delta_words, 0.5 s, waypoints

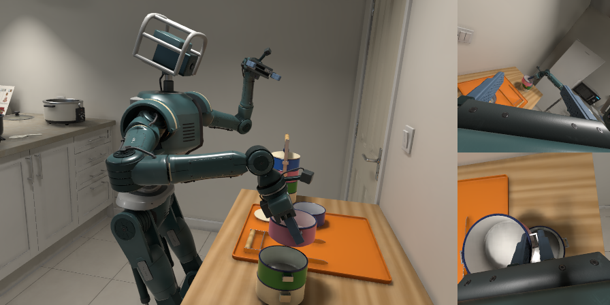R 183 383 757, 50 87 -3, -5 0 -100, 17. L 151 12 1432, 25 13 -96, -89 -37 -28, 110. Base. Camera 544, 1 24 97, 100 -5 0

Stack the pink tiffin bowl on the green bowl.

R left 50 near 48 ccw 3 close 17 L right 0 B500500500
